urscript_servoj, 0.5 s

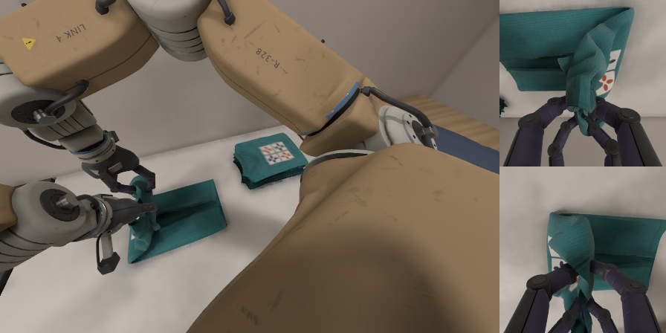R joints 123 -6 -123 76 -65 36 -66, 439 -90 126, 2 -5 -100, -56 -83 3, 1, tips 0 -4 146, 0 13 145. L joints 109 -5 -95 103 -71 -12 75, 384 -54 124, 38 -29 -88, 56 83 -3, 2, tips 0 5 146, 0 -14 145. Torso joints 431. Base. Head -54 49. Camera 73 -64 497, 38 -53 -76, -81 -58 0
servoj([2.1428, -0.0964, -2.1502, 1.3325, -1.1316, 0.6224, -1.1449]) # right
rq_move(253) # right
set_thumb([0.000, -0.004, 0.146]) # right
set_index([0.000, 0.013, 0.145]) # right
servoj([1.9063, -0.0826, -1.6534, 1.8019, -1.2398, -0.2178, 1.3067]) # left
rq_move(252) # left
set_thumb([0.000, 0.005, 0.146]) # left
set_index([0.000, -0.014, 0.145]) # left
set_torso([0.431])
set_base([0.000, 0.000, 0.0000])
set_head([-0.9489, 0.8616])

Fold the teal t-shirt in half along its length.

servoj([2.1219, -0.1927, -2.1979, 1.1769, -1.1273, 0.6923, -1.1897]) # right
rq_move(255) # right
set_thumb([0.000, 0.022, 0.129]) # right
set_index([0.000, -0.022, 0.124]) # right
servoj([1.8969, -0.0115, -1.6603, 1.8252, -1.2281, -0.2169, 1.2559]) # left
rq_move(255) # left
set_thumb([0.000, -0.020, 0.130]) # left
set_index([0.000, 0.020, 0.125]) # left
set_base([-0.014, -0.019, -0.0001])
